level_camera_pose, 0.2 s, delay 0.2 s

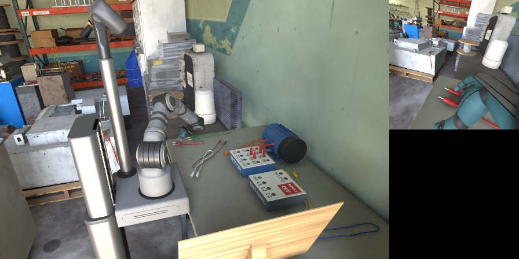R -134 717 1450, -57 82 -2, -3 0 100, 49, tips 13 -3 104, 13 81 104, 5 37 63. Base. Camera 764, -2 41 91, 100 6 0
R467679613443582498497500600049t500500500i500500500m500500500 B500500500

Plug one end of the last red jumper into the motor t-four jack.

R467681613443582498497500600049i500500499
